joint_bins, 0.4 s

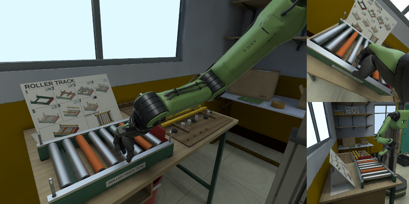R joints -3 37 94 -95 95, 379 -487 101, 0 -1 -100, -8 -100 1, 29, tips 15 25 125, 24 69 125, 6 69 125, -10 40 66. Torso joints 843. Base. Camera 622 -119 445, -66 -67 -34, -72 69 4

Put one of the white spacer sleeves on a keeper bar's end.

128 128 128 128 128 183 128 100 127 123 155 126 128 109 91 128 128 128 128 128 128 128
